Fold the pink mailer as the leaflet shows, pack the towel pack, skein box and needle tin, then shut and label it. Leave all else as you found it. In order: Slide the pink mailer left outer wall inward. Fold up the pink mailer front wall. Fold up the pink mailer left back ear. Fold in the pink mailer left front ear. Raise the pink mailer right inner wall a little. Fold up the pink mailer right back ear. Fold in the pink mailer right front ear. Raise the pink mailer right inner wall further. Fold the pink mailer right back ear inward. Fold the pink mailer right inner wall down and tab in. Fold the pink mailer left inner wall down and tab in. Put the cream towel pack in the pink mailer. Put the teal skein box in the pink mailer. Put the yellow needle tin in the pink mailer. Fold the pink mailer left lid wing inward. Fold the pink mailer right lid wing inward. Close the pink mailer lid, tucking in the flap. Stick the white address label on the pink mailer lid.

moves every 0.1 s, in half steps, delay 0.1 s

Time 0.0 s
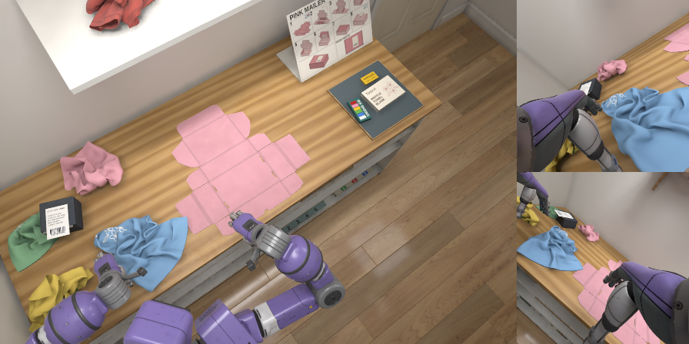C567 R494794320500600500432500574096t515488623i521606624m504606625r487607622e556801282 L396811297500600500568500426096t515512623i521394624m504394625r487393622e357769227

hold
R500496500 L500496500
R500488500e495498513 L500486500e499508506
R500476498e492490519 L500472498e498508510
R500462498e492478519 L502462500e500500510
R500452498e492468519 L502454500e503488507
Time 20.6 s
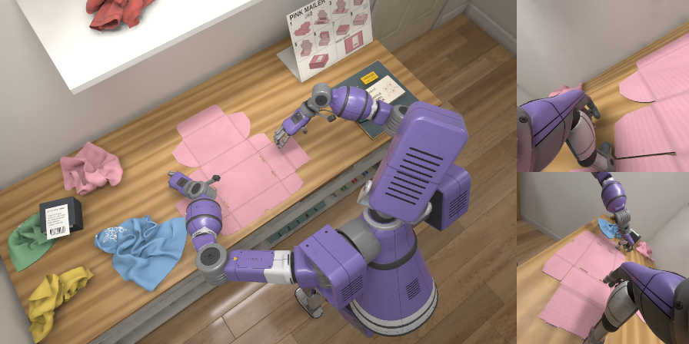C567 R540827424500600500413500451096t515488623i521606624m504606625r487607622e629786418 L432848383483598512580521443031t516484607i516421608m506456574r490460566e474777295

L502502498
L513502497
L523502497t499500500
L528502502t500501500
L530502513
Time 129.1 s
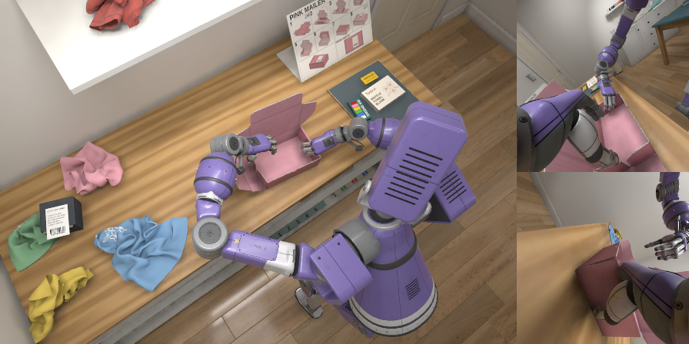C567 R557843422453580537424484438013t517533624i521562625m504560624r487557622e666798400 L505803391510599505414511450069t515495625i521411625m504411625r487410621e472752305

Rt499498501i500501501m500502501r500506500 L399532464500506498500
L401530466500504498500
L437518478
L475508493500502500500
hold
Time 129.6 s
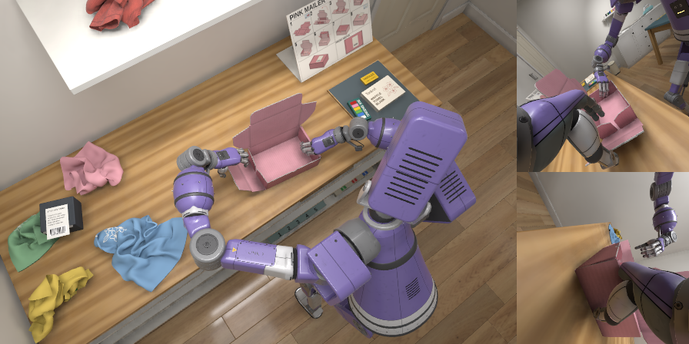C567 R557843422453580537424484437017t515531624i521563626m504563626r487563622e666798400 L483809383512599507413514453070t515495625i521411625m504411625r487410621e472757301

hold
hold
R500500500500500500500
hold
L500500500
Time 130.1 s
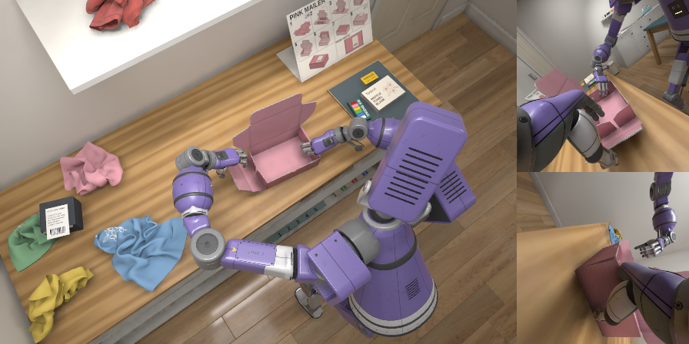C567 R557843422454581536423484438017t515531624i521563626m504563626r487563622e666798400 L484809383512599506413513453070t515495625i521411625m504411625r487410621e472757302

hold
Ri500499499
L494502499
L477508491500500498500
L455514482500502498500
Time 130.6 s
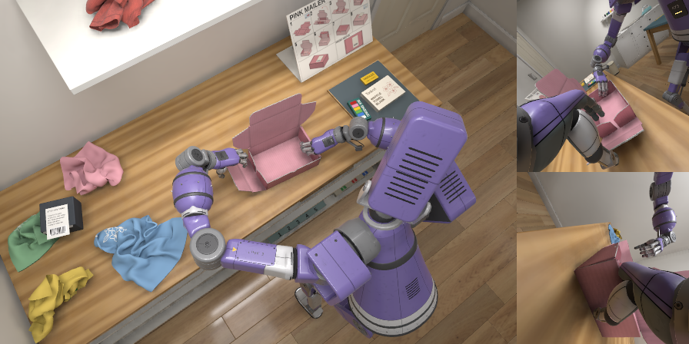C567 R557843422453580537423484438016t515531625i521562625m504563626r487563622e666798400 L483810383512599506412513453070t515495625i521411625m504411625r487410621e472757301

L430528466
L423544461
Ri500501501 L449570473
L493572496500500500500
L540536523503500497500
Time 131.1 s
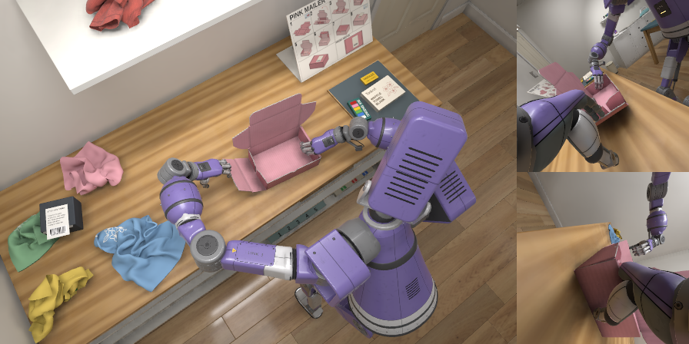C567 R557843422453580537423484438017t515531625i521563625m504563626r487563622e666798400 L469821376513599507412515454070t515495625i521411625m504411625r487410621e472763302

L571488540503500495500
L584462545m500497501
Rt499501500 L584456545500500498500m499496501
L581464542503500497500
L583478542504500493500m499498500e502490519
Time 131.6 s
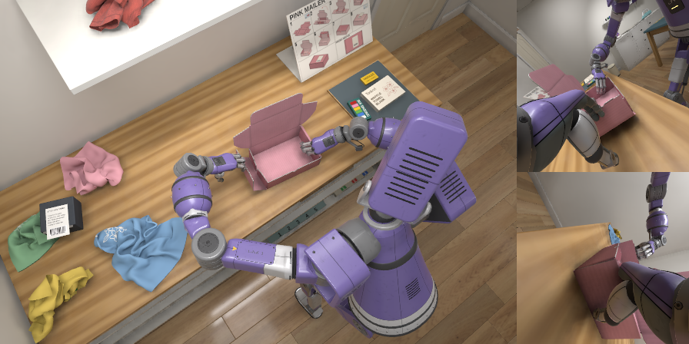C567 R557843422453580537424484438018t515530625i521563626m504563626r487563622e666798400 L486816385517598509413519454070t515495625i521411625m504411625r487410621e472762304

L582498544504500491500
Rt500502499 L581516544507500487500
L570534538507500487500
L552546525507500487500i500501500r500502500
L533546517506500489500t500494500i500503500m500502500
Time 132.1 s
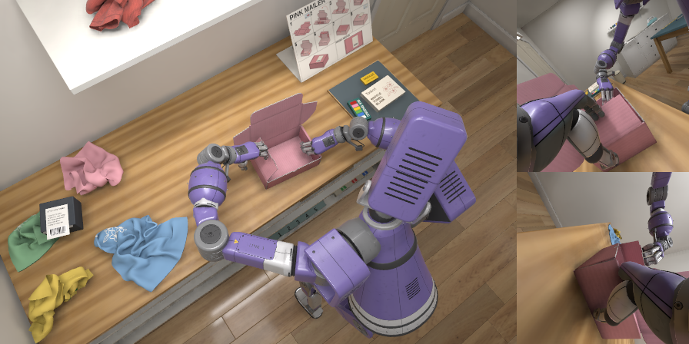C567 R557843422453580537424484438018t515530624i521563626m504563626r487563622e666798400 L506819395525596513415529456069t515495625i521412625m504410625r487410621e474766310

L520544511506500489500t500487500i500506500m500504500r500504500
L515542507504500491500t501477498i500512500m501507500
L511536504504500493500t500502500i500499500m500502500
Rt500502500 L505524503i500497500m500501500
Lt499512500i500494500
